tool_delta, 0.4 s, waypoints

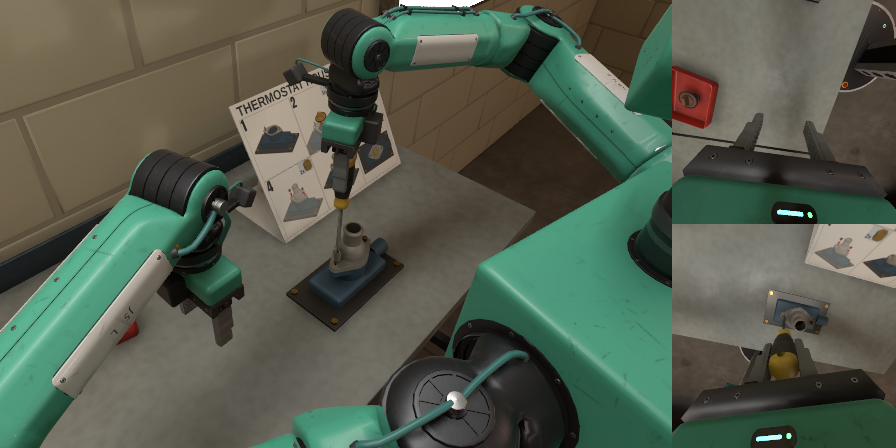R 40 456 611, -1 100 0, 30 0 95, 32. L -135 518 378, 0 100 1, 76 1 -65, 60. Base. Camera 738, 4 67 74, 100 -6 0

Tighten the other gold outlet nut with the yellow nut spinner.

R500501502500500507489 L500500499
